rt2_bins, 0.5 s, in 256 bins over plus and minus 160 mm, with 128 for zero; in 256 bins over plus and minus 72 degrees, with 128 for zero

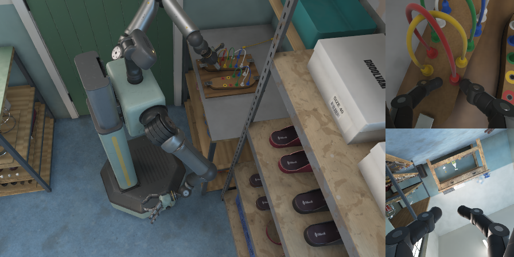R -78 -311 412, -99 9 -7, -11 -95 30, 22, tips 0 -21 145, 23 103 129, 0 19 147, -23 103 129. L 561 143 838, 56 10 -82, 0 -99 -12, 23, tips 0 23 144, 23 -100 131, 0 -18 146, -23 -99 132. Base. Camera -141 -899 2089, 26 47 -84, 90 -42 4

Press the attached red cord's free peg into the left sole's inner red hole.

0 128 128 128 128 128 128 210 128 128 128 128 128 128 128 128 128 128 128 128 134 123 132 128 128 128 227 128 121 128 128 127 127 128 133 128 128 126 126 128 128 128
